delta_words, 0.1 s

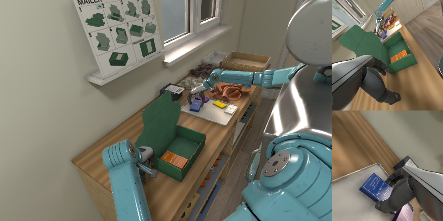R 154 659 994, 0 100 0, -93 0 36, 56, tips 15 11 125, 21 82 125, 4 83 125. L -97 557 419, 0 100 0, -23 0 -97, 65, tips 15 -6 124, 21 -87 126, 4 -87 126. Base. Camera 686, -3 58 82, 100 6 0

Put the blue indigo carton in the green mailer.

R up 34 near 18 ccw 2 close 19t502529494i500482497m501490498 L right 0 open 1t500500500i500500500m500500500 B500500500
